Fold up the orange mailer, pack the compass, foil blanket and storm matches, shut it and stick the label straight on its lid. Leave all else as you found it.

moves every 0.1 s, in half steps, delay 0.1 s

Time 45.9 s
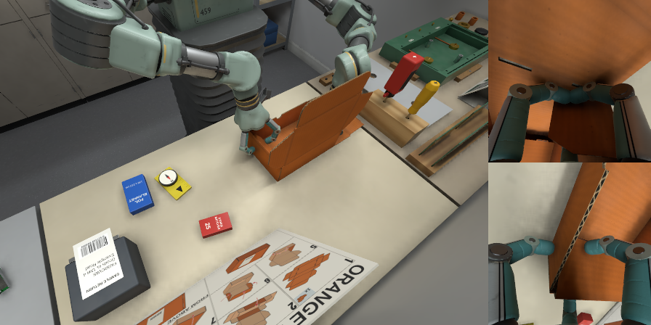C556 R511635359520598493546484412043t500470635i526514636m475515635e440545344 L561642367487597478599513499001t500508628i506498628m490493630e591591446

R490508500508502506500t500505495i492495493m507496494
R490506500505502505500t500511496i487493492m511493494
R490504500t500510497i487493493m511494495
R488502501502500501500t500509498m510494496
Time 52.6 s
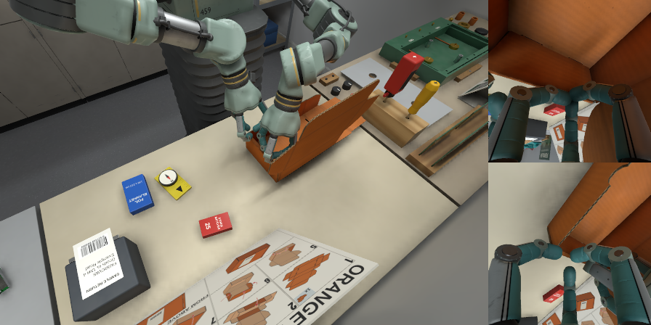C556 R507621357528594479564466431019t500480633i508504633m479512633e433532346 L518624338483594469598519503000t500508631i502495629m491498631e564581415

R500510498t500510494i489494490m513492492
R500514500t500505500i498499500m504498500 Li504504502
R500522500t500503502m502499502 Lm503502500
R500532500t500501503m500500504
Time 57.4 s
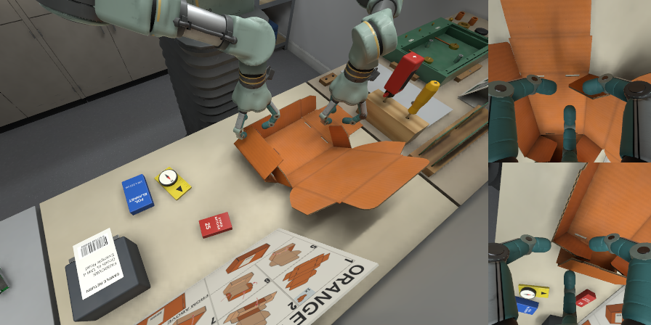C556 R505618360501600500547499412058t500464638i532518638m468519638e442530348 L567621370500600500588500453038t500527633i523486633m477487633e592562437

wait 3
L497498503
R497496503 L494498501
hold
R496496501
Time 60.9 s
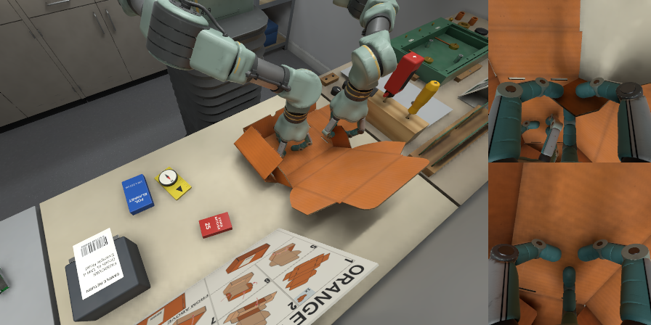C556 R534643358501600500546499411018t500482627i514508627m485509627e471552353 L569630364500600500590500457020t500518633i516491632m484491633e587567431

Rt500504501i494496498m507496498 L500498500
Rt500500505i500500503m501500503
Rt500497506i505503505m496502505 L501498498
Rt500495506i506504505m494503505
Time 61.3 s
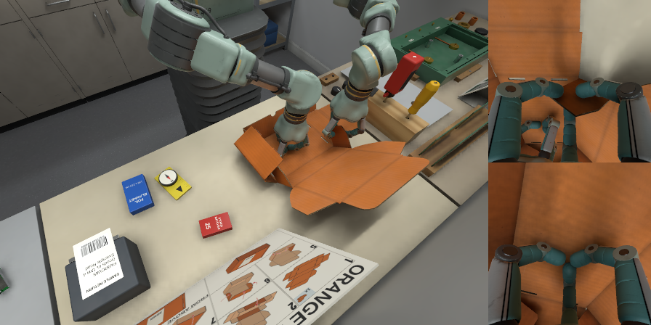C556 R533644359500600500546500411007t500486625i508505625m491505625e471552353 L569630364500600500590500457020t500518633i516491632m484491633e587567431

Rt500494506i508504506m493504506
Ri508505506m492505506
Rt500494507i509505507m492505507
Rt500494507m492506507
Ri508505507m492506507 Lt500498499i498501499m502501498
Ri508505506 Lt500494497i493504496m507504495
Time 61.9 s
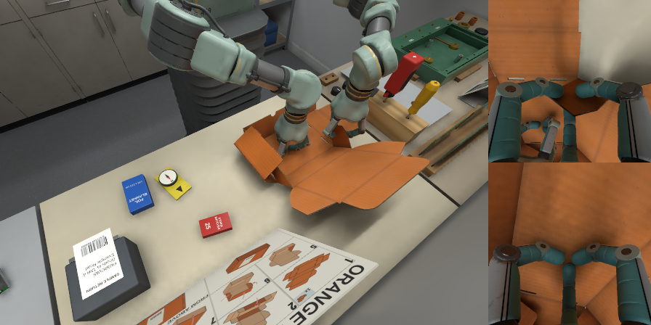C556 R534644358501600500546499411011t500484626i511506626m489506626e471552353 L570630364500600500590500457019t500517633i516491632m484491633e587567431

Rt500493506m492505506 L498500500t500495500i496502500m505502500
Li497502501
Lt500497499i496502498m504502498
R494524499i507505506m493505506 Lt500500501i499500501m500500501
Rt500494506 Lt500499499i498501499m502502499
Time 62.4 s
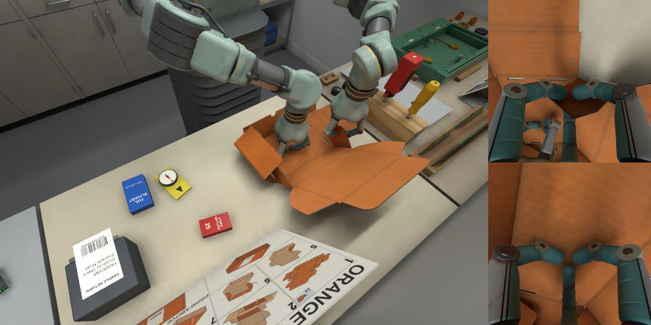C556 R534644358501600499546499411014t500483626i513506626m487506626e471552353 L569630364500600500590500457007t500512632i510494631m490494632e587567431

L500498500t500497499i496502498m504503498
Lt500494496i492504494m509505494
Lt500492494i489506491m512507490
Lt500491494i488506491m514508489
L497498503498498500500i489504493m514508488
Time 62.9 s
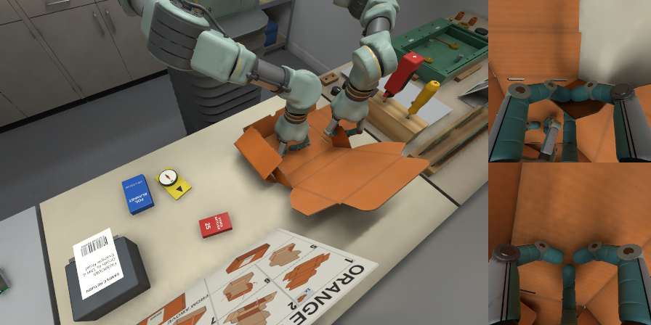C556 R534644358501600499546499411014t500483626i513506626m487506626e471552353 L570630364500600500590500457002t500510631i507498629m491495631e587567431

L492504510493498504500t500490493i488504492m516509487e511520514
L484510520487498507500t500489493i487504492m517510487e525536537
L480518529482498510500i487506489m517510486
L479524532480498513500t500488492i485507487m519511484
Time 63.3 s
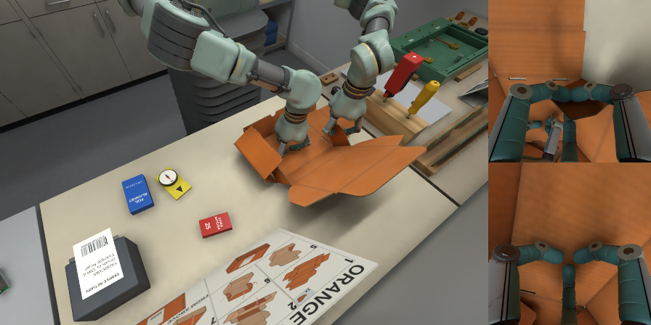C556 R534644358501600499546499411014t500483626i513506626m487506626e471552353 L568631365498600496591500458001t500509631i506498630m491494632e589569434

L480530529480498513500t500487490i483508484m521513480
L481532525482500512500
L482530519484496512500
L484526512489492513500t500487491
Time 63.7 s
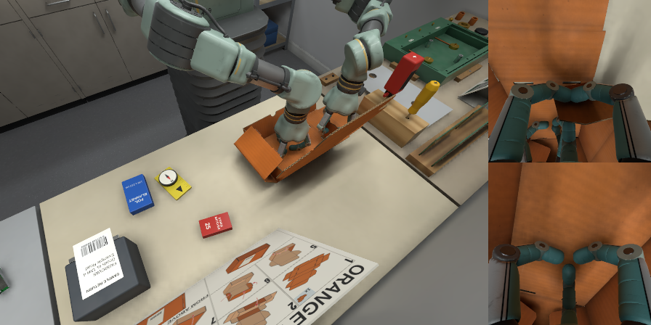C556 R534644358501600499546499411014t500483626i513506626m487506626e471552353 L565635370491598483592501460001t500508630i506499630m491493632e595578445

L482522502493478512500
L478520493499462513500
L476520485505448513500
L477524479508440515500t500488492m521516478
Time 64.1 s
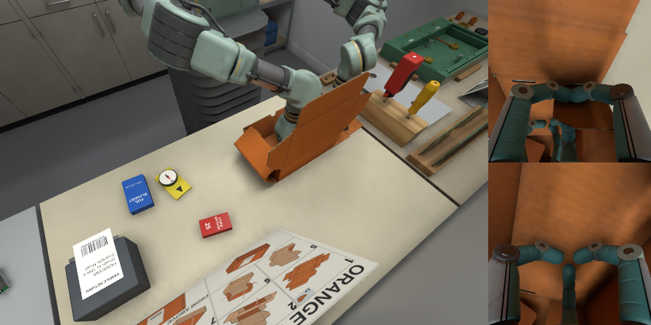C556 R534643358501600499546499411014t500483626i513507626m487506626e471552353 L563637370488597479597506477001t500508629i506499629m491493632e595583447

L481532480507448513500
L487544487
L494554493t500487492m521514480
L498562499
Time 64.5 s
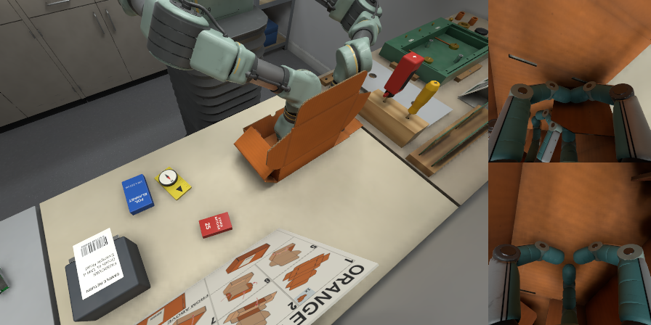C556 R534643358501600499546499411014t500484626i513507627m487507626e471552353 L560639367488597478599512498001t500508629i506498629m491493631e593586445

L498558499
L498546500
hold
L498536500504500501500
hold
